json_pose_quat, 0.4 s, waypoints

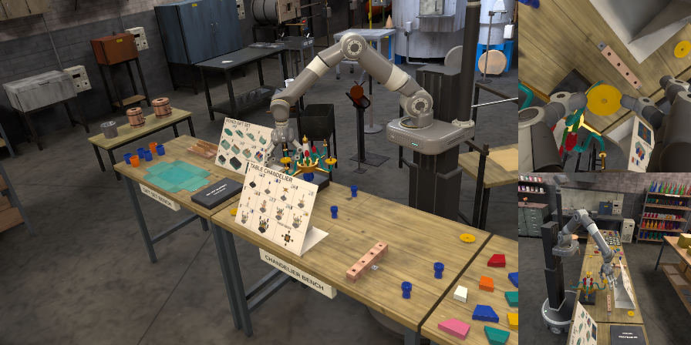R 579 -321 1089, 3 -1 -100, 82 -57 3, 48, tips 0 -38 162, 30 94 176, 0 34 165, -30 94 176. Base. Camera 1508 1206 1958, -40 -79 -46, -85 51 -14
{"arm": {"position": [0.579, -0.321, 1.089], "rotation": [0.011, 0.887, 0.462, 0.012], "gripper": 0.048, "thumb": [0.000, -0.038, 0.162], "index": [0.030, 0.094, 0.176], "middle": [0.000, 0.034, 0.165], "ring": [-0.030, 0.094, 0.176]}, "base": [0.000, 0.000, 0.000]}

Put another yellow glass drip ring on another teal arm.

{"arm": {"position": [0.579, -0.321, 1.078], "gripper": 0.033, "thumb": [0.000, -0.029, 0.160], "middle": [0.000, 0.021, 0.160]}}
